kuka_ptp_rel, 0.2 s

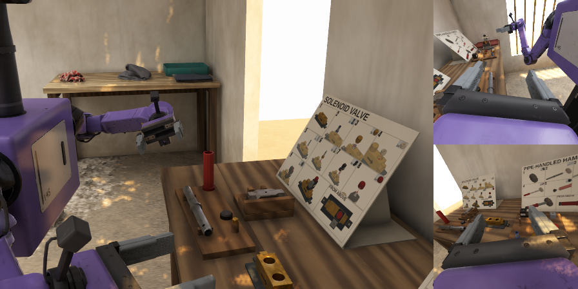R joints 22 8 -123 129 31 129 -79, 431 -414 1031, 86 50 -7, 50 -87 -2, 94. L joints 147 113 34 137 133 66 -107, 346 164 1002, 8 -99 -7, -95 -5 -32, 94. Torso joints 628. Base. Camera 456 -832 1329, 4 95 -32, 100 -4 0

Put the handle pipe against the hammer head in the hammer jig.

R: PTP_REL {A1 -0.03, A2 -0.05, A3 -0.07, A4 -0.08, A5 -0.04, A6 -0.09, A7 -0.05}
L: PTP_REL {A1 0.08, A2 -0.13, A3 -0.21, A4 -0.13, A5 0.09, A6 -0.06, A7 -0.12}
